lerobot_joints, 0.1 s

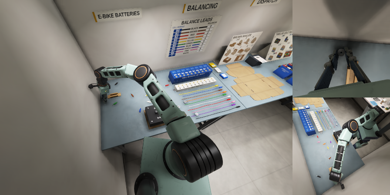R joints -26 86 60 53 -53 61 -64, 413 551 25, -18 20 -96, 75 66 0, 23. Torso joints 447. Base. Camera -9 142 751, 56 6 -83, 10 -99 0
{"j1.pos": -26.0, "j2.pos": 86.3, "j3.pos": 60.0, "j4.pos": 53.0, "j5.pos": -52.6, "j6.pos": 61.3, "j7.pos": -63.9, "grip.pos": 17, "t1.pos": 447.2, "forward.pos": 0.0, "left.pos": 0.0, "turn_left.pos": 0.0}

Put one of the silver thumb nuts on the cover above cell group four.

{"j1.pos": -25.6, "j2.pos": 85.0, "j3.pos": 60.2, "j4.pos": 53.9, "j5.pos": -52.1, "j6.pos": 61.8, "j7.pos": -63.4, "grip.pos": 8, "t1.pos": 447.3, "forward.pos": 0.0, "left.pos": 0.0, "turn_left.pos": 0.0}
